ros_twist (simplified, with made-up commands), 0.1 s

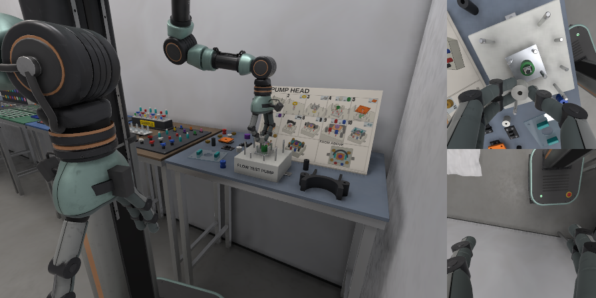R 182 -290 138, 0 0 -100, 0 100 0, 126, tips 0 -75 146, 12 74 147, -12 74 147. L 275 336 114, 0 0 -100, -59 -81 0, 13, tips 0 16 145, 12 -15 146, -12 -15 146. Base. Camera 392 -471 374, -28 89 -35, 95 30 -2

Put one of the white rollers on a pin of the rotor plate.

right_twist: {linear: {x: 0.000, y: 0.000, z: 0.000}, angular: {x: 0.00, y: 0.00, z: 0.00}}
right_gripper: {position: 0.126}
right_thumb: {thumb_x: 0.000, thumb_y: 0.000, thumb_z: 0.000}
right_index: {index_x: 0.000, index_y: 0.000, index_z: 0.000}
right_middle: {middle_x: 0.000, middle_y: 0.000, middle_z: 0.000}
left_twist: {linear: {x: 0.001, y: 0.001, z: -0.028}, angular: {x: 0.00, y: 0.00, z: 0.00}}
left_gripper: {position: 0.000}
left_thumb: {thumb_x: 0.000, thumb_y: 0.000, thumb_z: 0.000}
left_index: {index_x: 0.000, index_y: 0.000, index_z: 0.000}
left_middle: {middle_x: 0.000, middle_y: 0.000, middle_z: 0.000}
cmd_vel: {linear: {x: 0.000, y: 0.000}, angular: {z: 0.00}}
